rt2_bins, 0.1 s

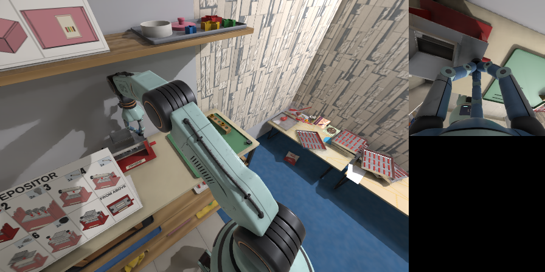R 644 15 1012, 0 3 -100, -35 -93 -3, 2, tips 0 -10 147, 8 3 146, -8 4 146. Base. Camera 27 154 1543, 50 -48 -73, -69 -72 0

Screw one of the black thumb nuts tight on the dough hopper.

0 128 128 129 128 128 128 242 128 128 128 128 128 128 128 128 128 128 128 128
